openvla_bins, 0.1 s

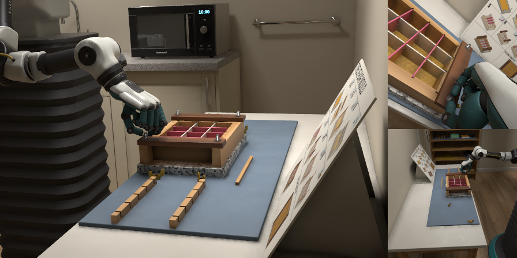R -111 20 1166, 4 97 24, 96 2 -27, 3, tips 18 33 107, 19 59 108, 7 44 68, -10 41 61, -21 40 55. Base. Camera 387, -4 -97 -24

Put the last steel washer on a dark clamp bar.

129 129 128 128 128 128 0 128 127 128 128 128 128 128 128 128 128 128 128 128 128 128 128 128 128
